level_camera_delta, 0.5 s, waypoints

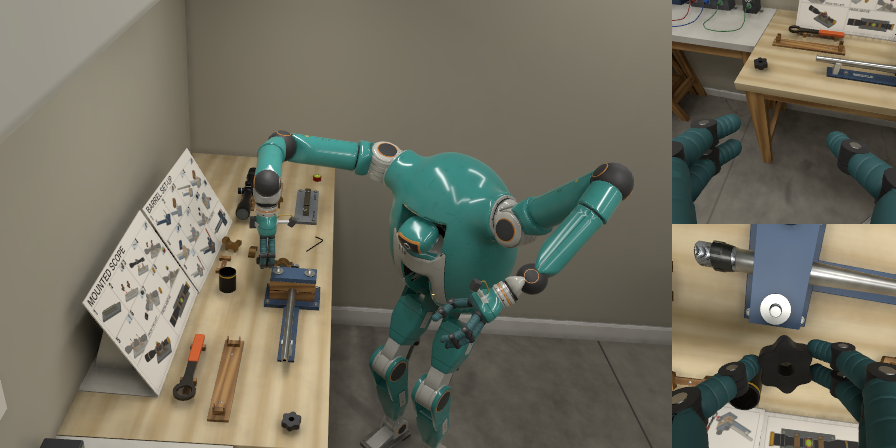R -123 1042 1581, 0 100 -2, 20 -2 -98, 38, tips 0 -28 145, 12 27 147, -12 28 147. L 324 984 1240, -81 57 -14, -16 1 99, 71, tips 0 45 145, 12 -44 147, -12 -44 146. Base. Camera 1186, 4 50 86, 100 -7 0

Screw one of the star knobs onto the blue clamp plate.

R508500504501486500485t500517495i500487497m500486496 L500500500500500500501t500501500i500500500m500499500 B500500500
